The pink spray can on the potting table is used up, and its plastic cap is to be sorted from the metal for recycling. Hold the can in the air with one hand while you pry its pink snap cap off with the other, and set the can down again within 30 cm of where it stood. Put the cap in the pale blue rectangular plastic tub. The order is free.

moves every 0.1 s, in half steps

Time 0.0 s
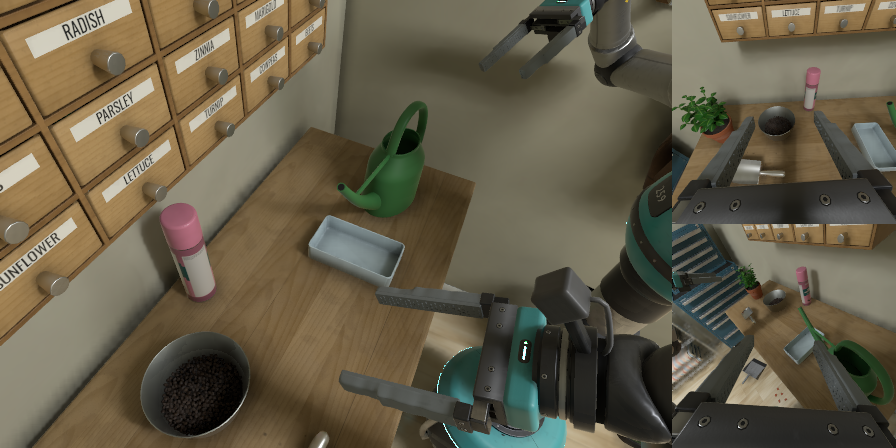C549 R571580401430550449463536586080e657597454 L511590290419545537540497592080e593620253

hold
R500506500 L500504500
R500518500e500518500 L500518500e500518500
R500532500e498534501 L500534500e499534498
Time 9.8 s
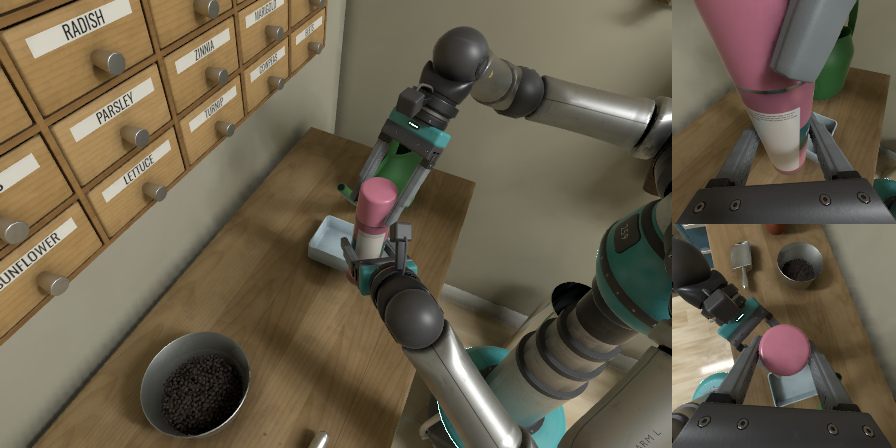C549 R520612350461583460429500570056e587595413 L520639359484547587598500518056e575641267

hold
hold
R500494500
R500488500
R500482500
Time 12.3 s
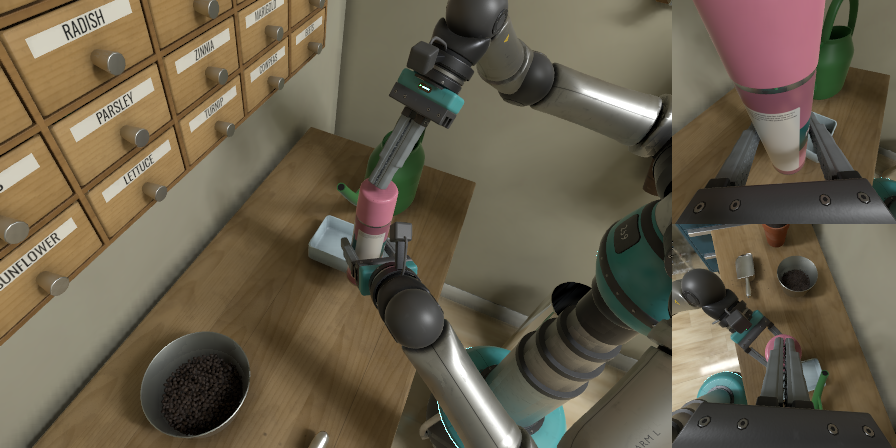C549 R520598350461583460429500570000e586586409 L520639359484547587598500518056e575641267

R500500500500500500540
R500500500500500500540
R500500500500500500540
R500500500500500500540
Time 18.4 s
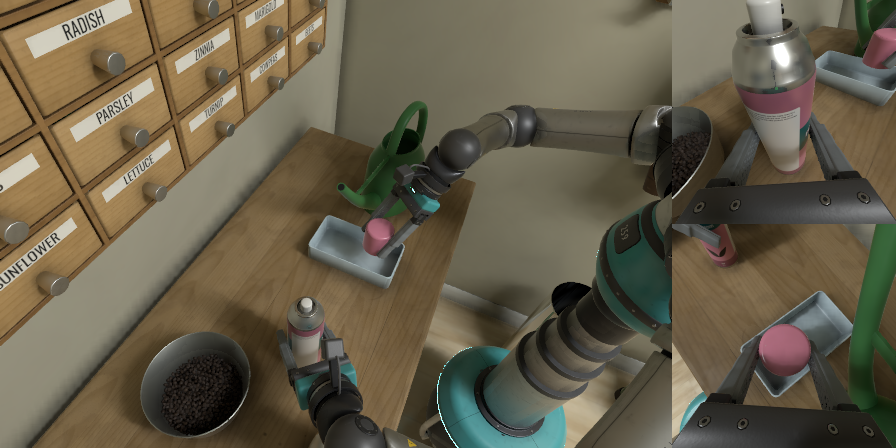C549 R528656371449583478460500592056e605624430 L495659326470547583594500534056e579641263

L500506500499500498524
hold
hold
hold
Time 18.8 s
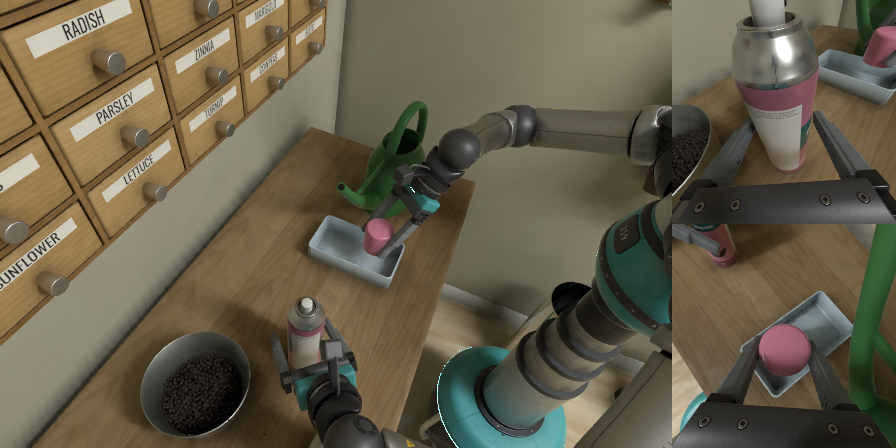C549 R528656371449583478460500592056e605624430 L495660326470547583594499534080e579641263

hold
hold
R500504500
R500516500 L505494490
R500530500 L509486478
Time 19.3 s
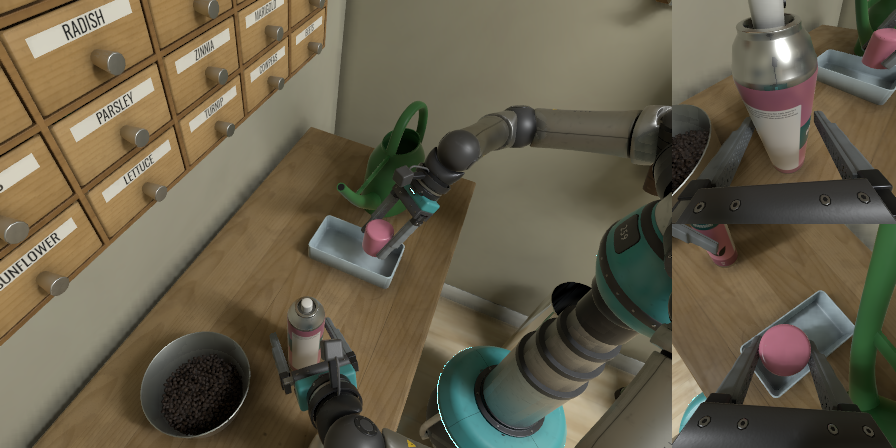C549 R528658371449583478460500592056e605624430 L496659325470547583594499534080e579641262

R500544500 L514474463
R499554503 L518466451
R499550503 L524458438498500501500
R500538500 L526452431
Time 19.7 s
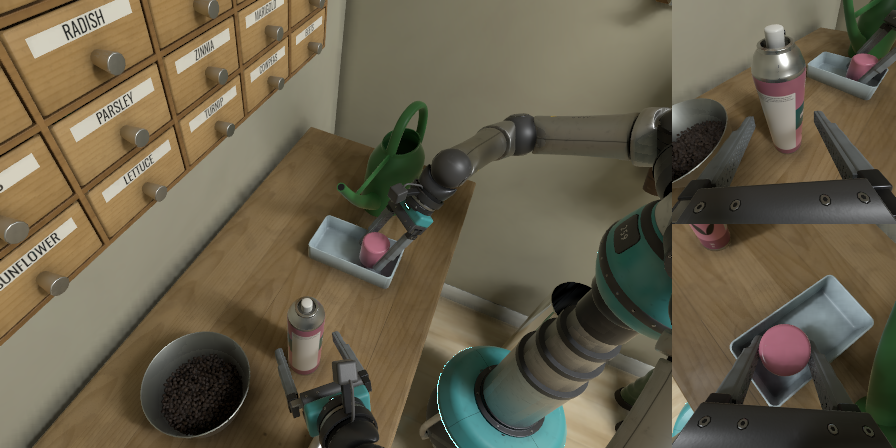C549 R528668371449583477460500592056e608629429 L500652314470547583594500534080e583637255

R500524500 L525454435
R500514500 L521464447
R500506500 L514474463
R500504500500500500500 L509484478
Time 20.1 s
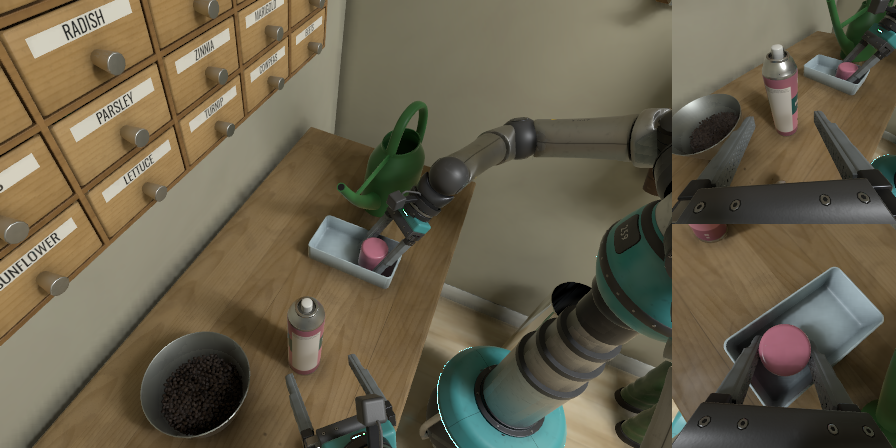C549 R528671371449583478460500592056e609630429 L504643302470547583594500534080e587633249

L502494489
hold
L500500500
hold
R500504500500500500511
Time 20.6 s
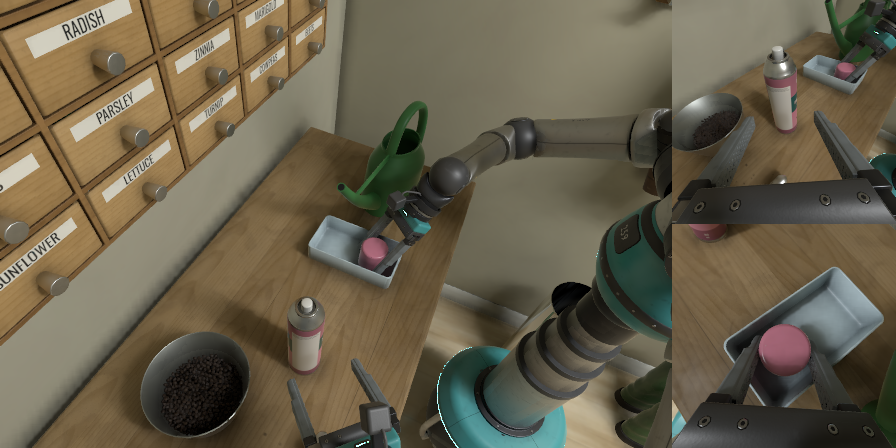C549 R528671371449583478460500592056e609630429 L505642301470547583594500534080e588633248

hold
hold
R500500500
R502498499
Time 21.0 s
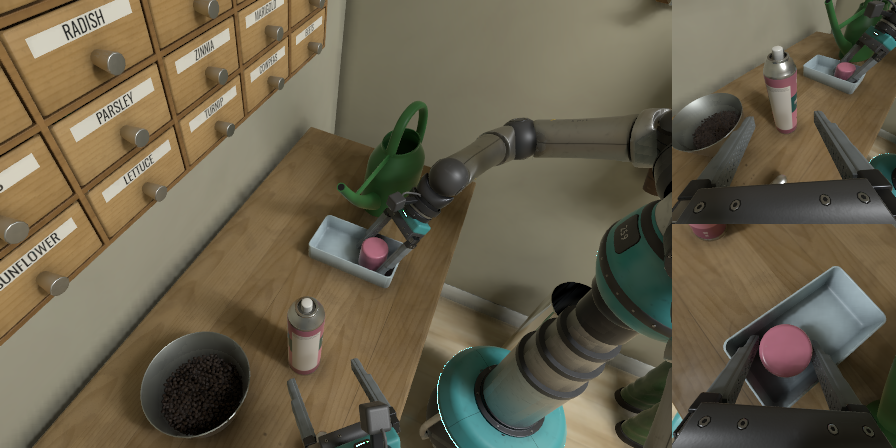C549 R528672371449583478460500592067e609631428 L505643301470547583594500534080e587633248

R500484500
R500466500
R502444499
R506428500500500500513
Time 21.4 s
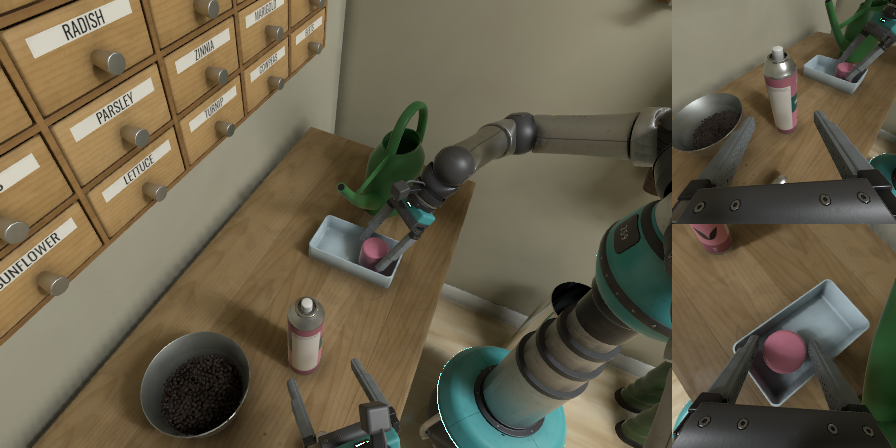C549 R529663371449583478460500592067e607628429 L505642301470547583594500534080e587633248

R524416502
R543416501
R552428502
R551442500
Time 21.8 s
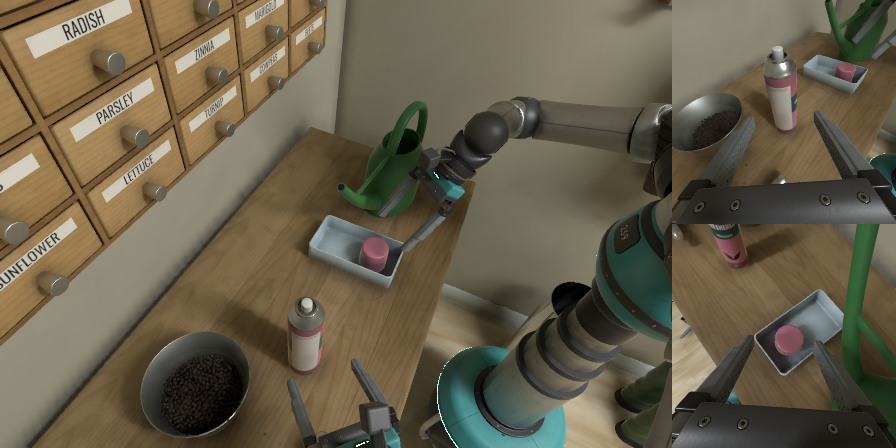C549 R538646371448583478460499592080e607621434 L505642301470547583594500534080e587633249

R539462501
R525476499
R513490500
hold
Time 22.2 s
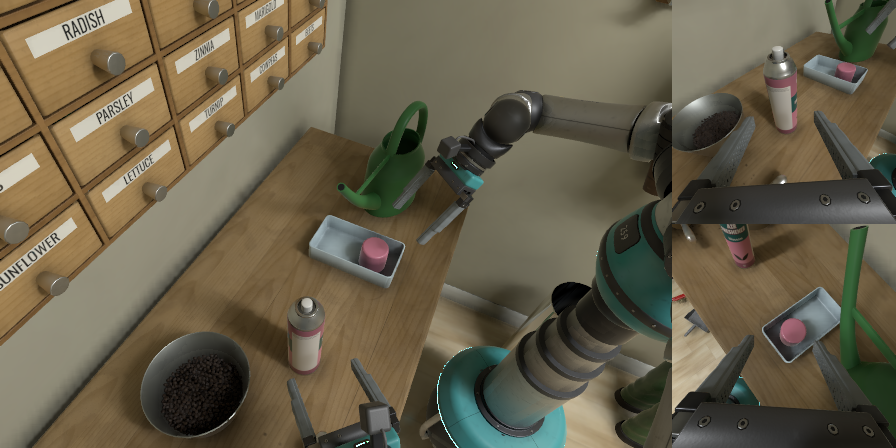C549 R543641371449583478460499592080e608618436 L505642301470547583594500534080e587633249

R500500500
hold
hold
hold
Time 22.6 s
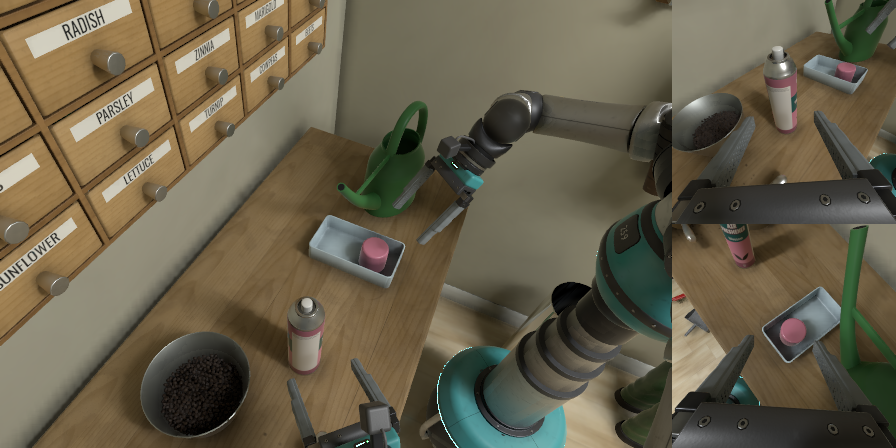C549 R543641371449583478460500592080e608618436 L505643301470547583594500534080e587633249

hold
hold
hold
hold
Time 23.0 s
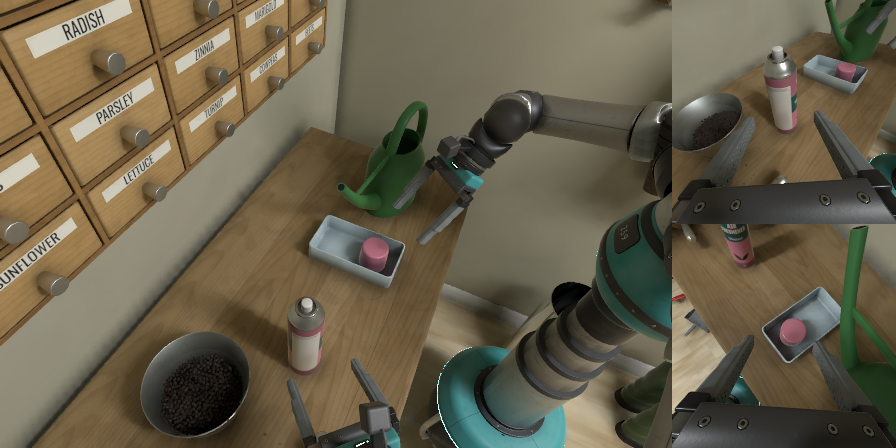C549 R543641371449583478460500592080e608618436 L505643301470547583594500534080e588633248

done
